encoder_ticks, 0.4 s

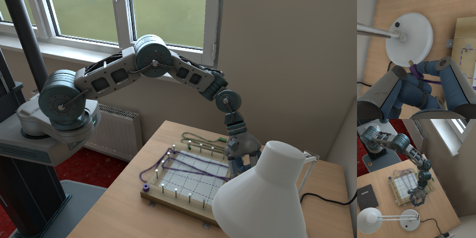R joints 18 -46 62 69 48 30 -131, 763 -10 80, 40 -51 -76, -47 60 -65, 0, tips 0 21 128, 14 0 156, 0 -19 96, -17 0 157. Torso joints 503. Base. Camera 670 -543 665, -21 79 -57, 97 25 0
2249,1525,2759,2831,2591,2387,553,0,0,21,128,14,0,156,0,-19,96,-17,0,157,503,0,0,2048

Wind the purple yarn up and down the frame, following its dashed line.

2287,1530,2789,2855,2550,2324,575,0,0,29,121,2,0,150,0,-24,96,-4,1,150,503,0,0,2048
